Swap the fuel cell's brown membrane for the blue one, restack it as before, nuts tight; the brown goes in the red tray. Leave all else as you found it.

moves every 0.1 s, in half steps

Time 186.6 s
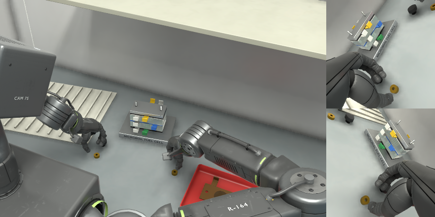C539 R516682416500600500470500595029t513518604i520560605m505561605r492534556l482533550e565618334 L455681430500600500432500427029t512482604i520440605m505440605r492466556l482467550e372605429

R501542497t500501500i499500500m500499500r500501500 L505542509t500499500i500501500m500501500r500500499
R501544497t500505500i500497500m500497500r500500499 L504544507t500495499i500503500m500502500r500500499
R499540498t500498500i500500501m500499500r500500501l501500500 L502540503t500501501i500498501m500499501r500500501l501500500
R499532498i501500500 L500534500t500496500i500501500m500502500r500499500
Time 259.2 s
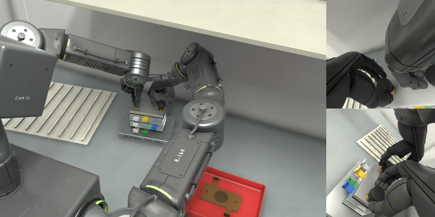C539 R506663462500600500403500525028t512519605i520560606m505560605r492533555l482533549e526620385 L485663467500600500524500403028t512481605i520441606m505441605r492466555l482467550e420596423

Rt500503500i500497500m500499501 Lt500497500i500504500m500502500
Rt500506500i500494500m500496501 Lt500494500i500506500m500505500
R498498497500506500500 L499498498500506500500i500507500
R499498498500538500500t501500500i500494500m500494500 L499498498500538500500t500500499i500507500m500505500
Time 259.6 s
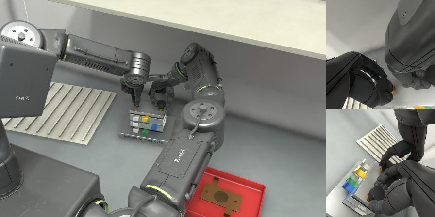C539 R506663462500600500403500525023t512521605i520556606m505557606r492533555l482532550e526620385 L485663467500600500523500403023t512480605i520444606m505443605r492466555l482467550e420596423

R499500498499578498500t501503499i499497499m500498499 L499500498500576500500t500495499i500504499m500501499e433508527
R498498497502608499500t501510497i499495498m500497498r500500499l501501499 L499500498500608500500t501488497i499505498m500503498r500500499l500500499
R500500496503622501500t501516496i498493498m500495498r500500497l501500498 L498500497500622500500t501482495i499507497m500505497r500500498l501500498
R498498497504626502500t501518495i498491497m500494497 L499498498500626500500t501482495
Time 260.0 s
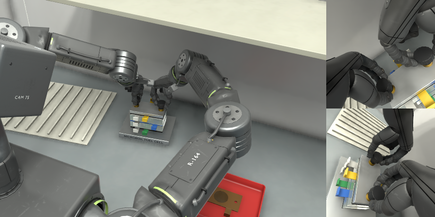C539 R506664462502600499429502571021t512522604i521556605m505556605r492533554l482533549e539614376 L485664467499600499472499404022t513479605i520445606m505444605r492466554l482467549e407597428

R496498498504626502500t502516496l500500498e486390476 L497498499499628498500i499509497m500506498r500500498l501500498
R496498498502626503500r500500498l501500498e458392494 L498498501501628497500t501484496r500500498l500500498
R498498497502626503500m500494498r500500498e450428510 L498498501501628497500r500500498
R499498498503628501500r500500498l500500498e448466526 L499496503501628497500r500500498l500500498
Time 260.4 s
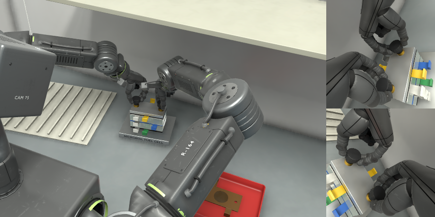C539 R506664462500600499494501600020t510523604i520555605m505556605r492533552l483533547e536597373 L485664467498600499414498448021t513478605i521445606m506444605r492466552l482467547e396606432

R500498500503630498500e441494538 L499496503501628497500
R498498501503630498500t504515496r500500498l500500498e436514549 L498498501498628497500r500500498l500499498
R500498500503626498500 L498498501497624495500
R500498500502592499500 L500498500497592495500t497484495i498510497r500500498l500499498
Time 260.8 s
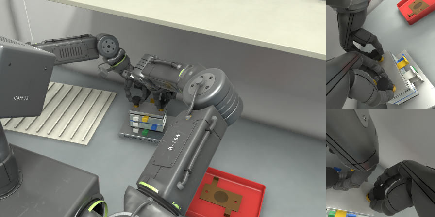C539 R506664462499600500563500578020t511523605i520556605m505556605r492533550l482533545e526597379 L485663467498600501402497519021t516478605i521444606m506444605r492466550l482466545e401619434

Rr499501498l500501499
R499498498 L501498497499520498500
Lt496485496r500499499l500499499
R499498498500504500500
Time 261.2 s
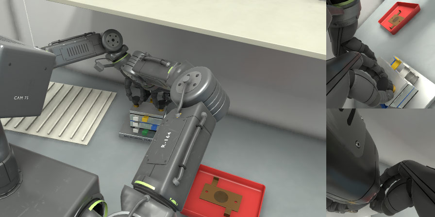C539 R506664462500600501578500563020t511522605i520555605m505556605r492534548l482534544e522598382 L485664467500600500408500540021t515478605i521444606m506444605r492466548l482466543e407622433

Rt505516495r500501499l500501499
hold
Lt496484495r500499499
Rt503509498i499495499m500496499 Lt498491498i499506499m500503499
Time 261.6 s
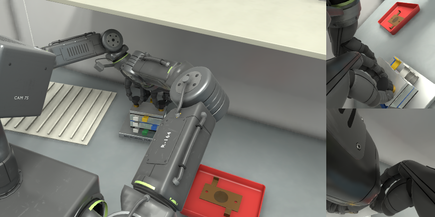C539 R506664462500600501579500562020t511523604i520555605m505556605r492535547l482535543e522598382 L485664467500600500409500540021t515478605i521445606m506444605r492465548l482465543e407622433

Rt500501500i500499500m500499500l500499501 Lt500499500i500501500m500501500r500501500
R500498500500480500500t500499500i500501500m500501500r500499501 L500498500500480500500t500501500i500499500m500499500r500501501e485490502
R500498500500442500500t500498500i500501500m500502500 L500498500501442502500t500502500i500498500m500498500
R499498498500406500500t500498500i500502500m500503500 L499498498501406502500t499502500i500498500m500497500e428452502
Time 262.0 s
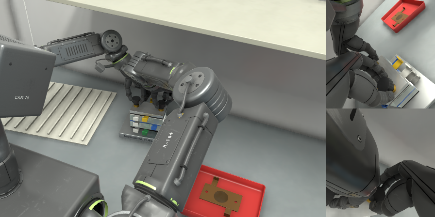C539 R506664462500600500571500570024t511520605i520556605m505557606r492534548l482534544e524598381 L485664467499600501405499530025t515480605i521443606m506443605r492465548l482465543e404620434

R498498497500384500500t500498500i500503500m500503500 L498498497500384500500t499502500i500498500
R501498495500376500500 L499498494501376497500t500502500m500499500
R501498495500372500500e570546465 L500498493500374496500i500498500
R502498496501372502500r500500502l501499502 L500498493500374496500t499500500i499499500r500500503l500501501
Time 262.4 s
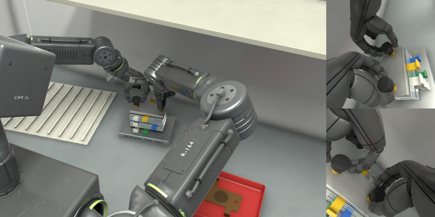C539 R505664462500600498510502599029t511518605i520559605m505560606r492534548l482534544e537602374 L485664467498600500408498462029t515482605i521440606m506441605r492465548l482465543e395607432

R503498498504372502500t501500500r500501504l501498502 L500496496500374496500i499500499r500501503l500502504e557412467
R504498500504372502500t501501500r500500504l501499504 L499496498501372497500t498499499m499500500l500501503
R502498499502372503500l500500503 L498496501502370499500r500500504l501501505
R499500498502374503500r500500502l500500502 L500496500502374499500r500500504
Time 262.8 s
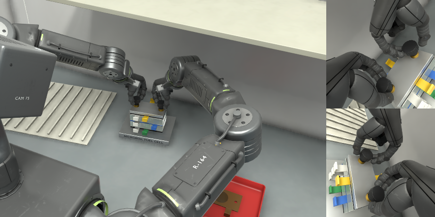C539 R506663462501600499441502581028t512519605i520559605m505560606r492534552l482532548e542616374 L485664467499600499457499410028t513481604i520441605m505441605r492466551l482466546e405594427

R498500497502380503500r500500502l500500501 L500496500503380501500l501501503
R496502498502392503500l500500501e394520573 L499496498503392501500
R495500496501426502500r500500502 L500498496501424502500t500499500r500500501l500500501
R495496496503460501500l500500501
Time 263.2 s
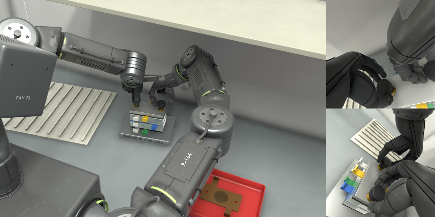C539 R506664462499600499405500531028t512519605i520559605m505560606r492534554l482532549e528622384 L485663467500600500517500401029t512483604i520441605m505441605r492466555l482467549e419594423

hold
hold
L498500497500498500500
hold
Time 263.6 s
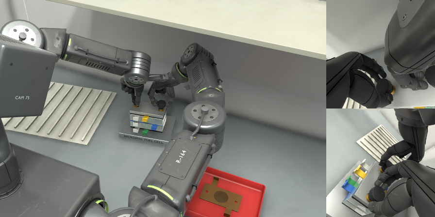C539 R506663462500600500403500525028t512519605i520559605m505560606r492534555l482532549e526621385 L485663467500600500524500403028t512481604i520441605m505441605r492466555l482467550e421595423

hold
hold
Rt501506500i500495500m501494500 Lt500496500i500504500m500505500
R498498497499508498500 L499498498500508500500
R499498498499540498500t500506500i500495500e544488472 L499498498500540500500t500499500i500504500m500505500
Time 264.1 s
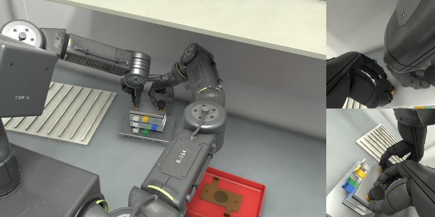C539 R506663462500600500404500527023t512521605i520556606m506557606r492534555l482532549e527621385 L485663467500600500521500402024t512480604i520444605m505444606r492466555l482467550e421595423

R499498498499578498500t500503499i499499499m500498499 L499498498500578500500t500501500i500504500m501500500e425520534
R500500496500606500500t501509498i499496499m499496498r500500499e587452434 L499498498500606500500i500504500e396536544
R498500497503620501500t502514496i498493498m499494497r500500497l501501498 L499498498499620498500t500499500i499500500m500501499
R498498497504626502500t502517495i499491498m499492497 L497498499499626498500t500493499i499502499m500505499
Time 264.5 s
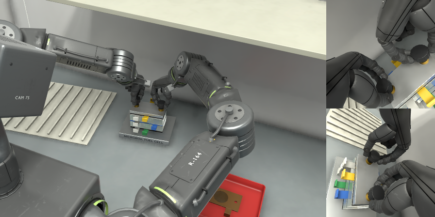C539 R506664462502600499436502577021t512522605i520556605m505555605r492534553l482533548e539614376 L485664467499600499463498407024t513481604i520445605m505444605r492466555l482467550e407598428

R495498496504626502500m500493498e486388476 L496498498501628497500t501487497i499505498m499507497r500500498l500500498
R498498497502626503500r500500498l500500498e458394494 L497498499501628497500t501484496i499508498m500508497
R498498497502626503500i498492498r500500498e449430511 L498498501501626497500t500486496r500500497l501500498
R499498498503628501500t504516495r500500498l500500498e445464525 L498496501501626497500i499508498m500508497l501500498
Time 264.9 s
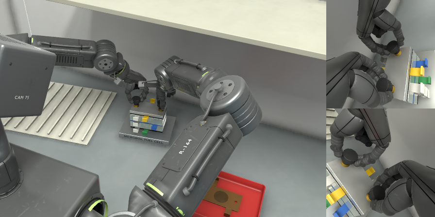C539 R506664462500600498503502600020t511523604i521556605m505556606r492534551l482533546e536597373 L485664467497600500410498456021t514479604i520445605m506445605r492466553l482467548e395607432

R497498499503628498500e446498538 L498496501500628496500r500500498
R498498501503630498500m500492497r500500498l501501498e443524549 L498498501498628497500r500500498l500500498
R498498501502626499500 L498498501498624497500r500500498l500500498
R497498499502594499500e437518543 L500498500497592495500t497486497r500500498e581534492
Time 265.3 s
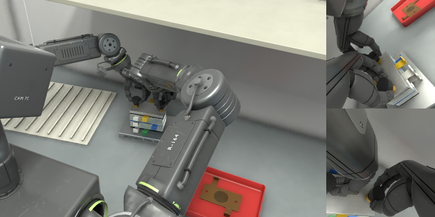C539 R506664462499600500569500573020t511522604i520555605m505555605r492534549l483534544e527598379 L485664467498600501404498526021t516479604i520444605m506445605r492466550l483467545e401620434

Rt505517496r500501498l500501499 L499498498497552495500
Lt495486497r499500498l500499498
R499498498 L499498498500506500500
hold
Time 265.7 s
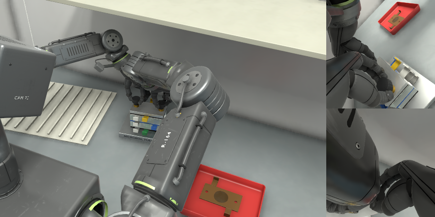C539 R506664462500600501578499562020t511522605i520555605m505555605r492535548l482535543e522598382 L485664467500600500408500540021t515479605i520445605m506445605r491466548l482466544e407621433

Rr499501499l499500499 L500498500r500499499l500499499
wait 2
Rt503509498i499496499m500496499 Lt498492498i499505499m500504499
R497498499500494500500t500501500i500499500m500499500r501500500l501500501 L500498500500492500500t500499500i500501500m500501500r500501500
R497498499500460500500t500499500i500501500m500501500 L498498501500458500500t500501500i500499500m500499500
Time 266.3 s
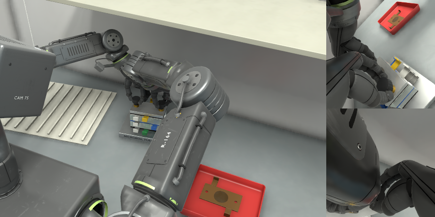C539 R506664462500600500578500563021t511522605i520556606m505556606r491536547l481535543e522598382 L485664467499600500408499540022t515479605i521444606m506444606r492466548l482465543e407621433

R497500499500420500500t500498500i500502500m500502500e567518468 L498498501500420500500t500502500i500498500m500498500
R499500498500390500500t500498500i500502500 L499498498500390500500t499502500i500498500m500498500e429446502
R500498496500378500500t500498500i500503500m500502500 L500498496499378498500t499502500i500498500m500497500
R501496495501374502500t500497500i500503500m500503500 L500496493501374497500
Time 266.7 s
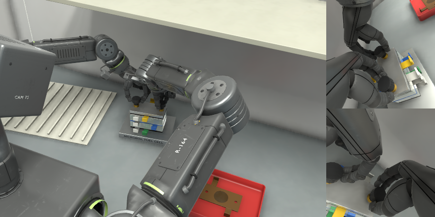C539 R505664462500600499535501594027t511519605i520558606m505558606r492536547l482535543e534601376 L485664468498600500401498487027t515481605i521441606m506442606r492467548l482465543e396614434

R501496495501372502500m500502500 L499498491500374496500i499499500r500500502l500502502
R503498498501372502500t500499500r500499501 L499498494501374497500t499500500r500499504l500502505e541410472
R504498500503374501500t501501500r499499504l500499503 L499498498501372497500r500500504
R503498501502374503500r499499503 L500496500502372499500t499499500r500501503
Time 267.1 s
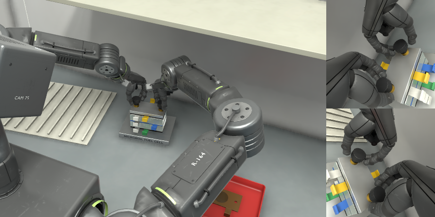C539 R506664462501600498463502593030t511517605i520560606m505560606r492535548l482535544e542612372 L485664467499600499435498424029t514482605i520440606m506441605r492466551l482467547e400599429

R502500499502372503500t502502500r500499506l500499502 L500496500503370498500r500500504e589484479
R499500498502372503500i500499500r500499504l501498503e428550563 L500496500503372501500t499499500l501500501
R498502497502378503500r500500504l501499503e392524576 L499498498503378501500l501500501e601510474
R494498497502412503500r500500502l501499502 L498498497501412502500l500500501
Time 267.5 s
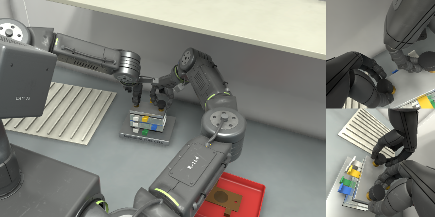C539 R506664462501600499411501545029t512519605i520560606m505560606r492534554l482532548e533621381 L485664467500600499502499400029t512482605i520440606m506441605r492466555l482467548e415596425

R493496495503450501500l500500501 L497498495500450500500l500500501
Rr500500501l500500501 L499498494500480500500l500500501
Lt501498499
hold
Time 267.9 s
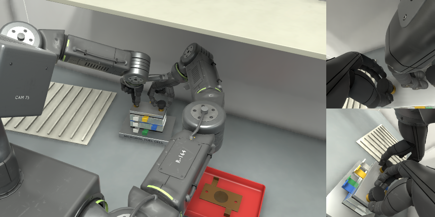C539 R506664462500600500403500525028t512519605i520559606m505560606r492534555l482532549e526621385 L485663467500600500524500403028t512481605i520440606m506441605r492466555l482467549e420597424

R500498496500500500500 L499500498
hold
R498498497t500506500i500494500m500494500 Lt500496501i500507500m500506500
hold
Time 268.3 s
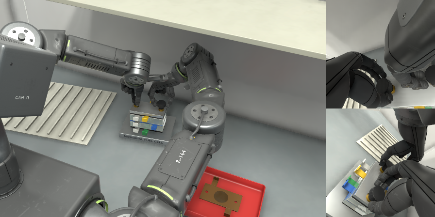C539 R506664462500600500403500525026t513520605i520558606m505559606r492534555l482532549e526621385 L485663467500600500524500403027t513481604i520441606m506441606r492466555l482467549e420597424

R499498498499518498500t500506499i500493499m500494499 L499498498500518500500t500501500i500507499
R499500498499556498500t500504499i499497499m500498499e562482460 L499500498500556500500t500497499i500503499m499502499
R501500497500592500500t501510497i499495498m500496498r500500499 L499500498500590500500t501490497i499505498m499504498e422510529
R500498496503614501500t501516496i498492498m500494498r500500497l500500498 L498498497500614500500t501483496i499507498m499506497r500500497l500500498
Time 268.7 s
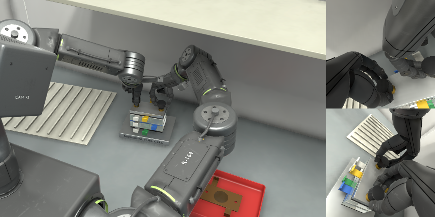C539 R506664462502600499412502548022t512521605i521556606m505556606r492534555l482532549e534619380 L485664467499600499499499400023t513480605i520445606m505445605r492466555l482467549e414596426

R497498495504622502500t503517495i498490497m500493497l501500498e553424444 L499498498499622498500t501482495i499508497m500507497l501500498
R495498496504626502500 L497498499499626498500i499509498
R495498496502626503500t505516495m499493497r500500498l501501498 L497498499501628497500t500484496r500500498l501499498
R498498497502626503500t506516495r500500498e451404503 L497498499501628497500r500500498
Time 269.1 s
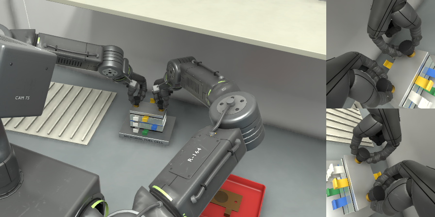C539 R506664462501600499466501594020t509522604i521555605m506555605r492534552l483533547e539604373 L485664467498600499433498425021t513479604i520445606m505445605r492466552l483467547e399602431

R498498497501628502500t508516496r500500498l500500498e447444517 L498498501501628497500
R499498498502628499500 L497498502501628497500r500500498l500500498
R497498499503630498500m500492497r500500498l500500498e440504544 L499498503500628496500
R498496501503630498500 L499498503498628497500e570568501
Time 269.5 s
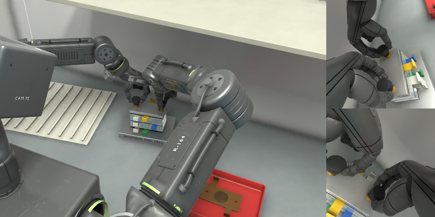C539 R506664462499600499537501593020t509523604i521556605m505556605r492534550l482533545e530596376 L485664467497600500401497490021t515479605i521445606m505445605r492466550l482467545e396616434

R498496501503614498500 L498498501498614497500t498484495i498509497r500499498l500499498
R497498499501576497500t510516495r500501498l500501499 L500498500498576497500
L499498498498538497500
R497498499499514498500 Lt495484496m500506498r499499499l500499499
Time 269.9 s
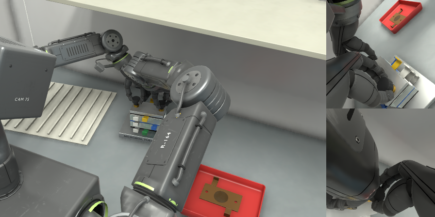C539 R506664462500600501577500564019t508523604i521555605m505555605r492534548l482534544e522598382 L485664467500600500408499539021t516478604i520444606m505445605r492465548l482466543e407622433

Rt513517496r499501499l500501499
hold
Rt511514496i498492498m500495498 L500498500t496487496i499509497m500506498r500499499
Rt504506499i499497499m500498499r501500500 Lt499494499i500504499m500503499
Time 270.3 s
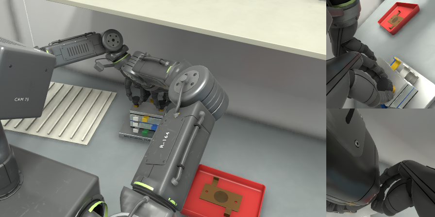C539 R506664462500600500578500562020t509522604i521555605m505555605r491535547l482535543e521598382 L485664467500600500409500541021t514478605i520445606m506445605r491465547l482465543e407622433

R496498500500498500500t499500500i500501500m500501500l500499501 L500498500500496500500t501500500i500499500m499500500r500501500
R496498500500468500500t500499500m500501500 L498498501500466500500t500501500m500499500r500501501
R497498499498428501500t500498500i500502500m500502500e568524474 L498498501501426502500t500502500i499498500m500498500e438470505
R499498498498396501500t501498500i500502500m500502500 L499498498501394502500t499502500i499498500m500497500
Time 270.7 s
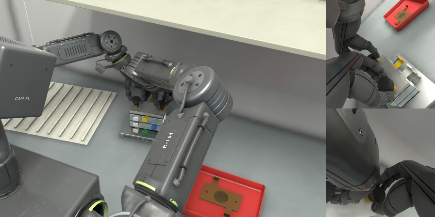C539 R505664462500600500567500574024t507520604i521556605m505557605r492535547l482534544e525598380 L485664468499600501403499525025t515480605i521442606m506444605r492465548l482465543e403620434

R500498496500380500500t501498500i500503500m500502500 L500498496500378500500t500503500i499498500m500497500e440422493
R501498495501374502500m500502500 L499498494501374497500t500501500
R501498495501372502500m500501500 L499498494500374496500t499500500i500498500r500500502l500501501
R503496498503372501500t501500500i500501500r499499501l500500501 L499498494500374496500r500502503l500501503
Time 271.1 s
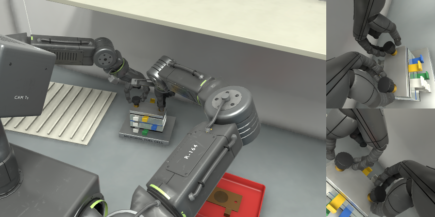C539 R505664462500600498503502600028t508519604i521559605m505559605r492535547l482534544e539605373 L485664467498600500411498455029t515482605i520440606m506441605r492465548l482465543e396606432

R503496501503372501500 L500498496500374496500t498499500i500500499r500501505l500502505e563422469
R503498501502372503500r500500502 L499498498501372497500r500500503
R502500499502372503500t502500500r500499502l501499503 L498496501502370499500r500500503
R499500498502374503500t503500500i499500500r500499505l501499503e436552558 L498496501503372501500l500500501
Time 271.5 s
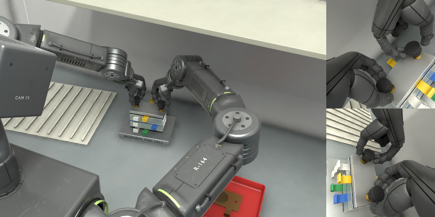C539 R506663462501600499435502576028t509519604i521560605m505559605r492534549l482534545e541618375 L485664467500600499463499407028t513481605i520440605m506441605r492466553l482467548e406595427

R498502497502378503500t503500500l500500503 L499496498503378501500r500500502l501500501
R495498496502404503500l500500502e397508569 L500498496503404501500t500499499r500500502l501500501
R494498494501442502500r500500502 L499498494501442502500l500500501
Rt501500500l500500501 Ll500500502
